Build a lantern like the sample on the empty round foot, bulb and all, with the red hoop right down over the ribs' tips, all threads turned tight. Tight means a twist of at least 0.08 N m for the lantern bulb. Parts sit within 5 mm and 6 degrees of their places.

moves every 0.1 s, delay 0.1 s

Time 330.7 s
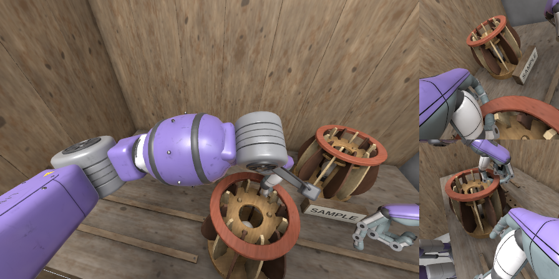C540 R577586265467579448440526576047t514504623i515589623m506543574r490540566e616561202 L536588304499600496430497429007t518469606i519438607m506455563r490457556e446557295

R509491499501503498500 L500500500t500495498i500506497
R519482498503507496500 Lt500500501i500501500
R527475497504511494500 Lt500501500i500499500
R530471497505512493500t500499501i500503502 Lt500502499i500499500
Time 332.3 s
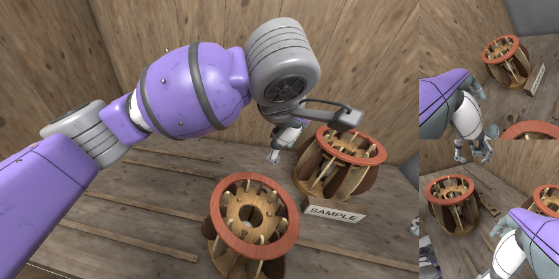C540 R592571264467587462461524589055t515499624i515594625m506543574r490540566e615558197 L538560310499600497429497429034t516487612i515418614m506457574r490460566e451540298

L503463513t502508507i500494505
L502476508501501500500t501504502e503477499
L501487504t500502500
L500496502500500500500t498502500
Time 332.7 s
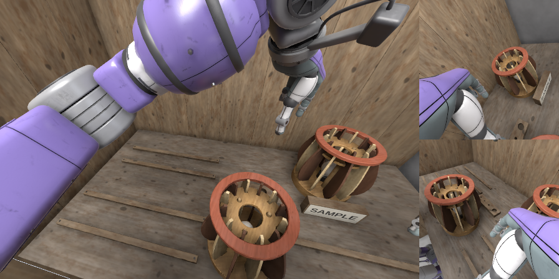C540 R592571264467586462461524589055t515499624i515594625m506543574r490540566e615558197 L539543315498600498428497431053t517499625i515406626m506457574r490460566e455528298

hold
hold
hold
hold
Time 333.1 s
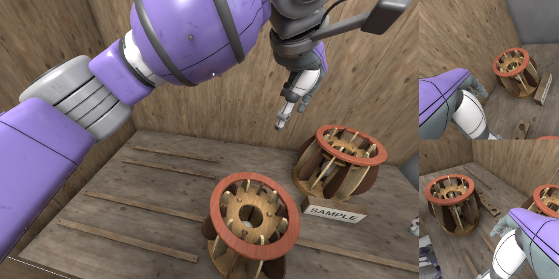C540 R592571264467586462461524589055t515499624i515594625m506543574r490540566e615558197 L540542316498600498428497431055t515501625i515406626m506457574r490460566e455527298

hold
hold
hold
hold
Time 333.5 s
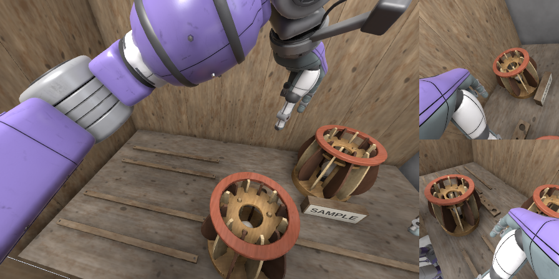C540 R592571264467586462461524589055t515499624i515594625m506543574r490540566e615558197 L540542316498600498428497431055t515501625i515406626m506457574r490460566e455527298

hold
hold
hold
hold
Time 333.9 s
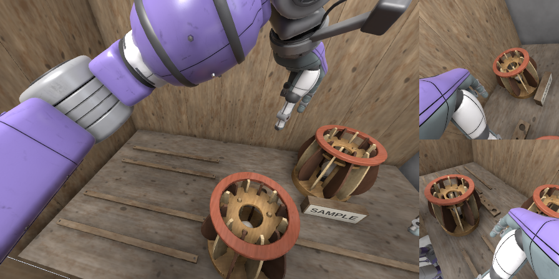C540 R592571264467586462461524589055t515499624i515594625m506543574r490540566e615558197 L540542316498600498428497431055t515501625i515406626m506457574r490460566e455527298

done
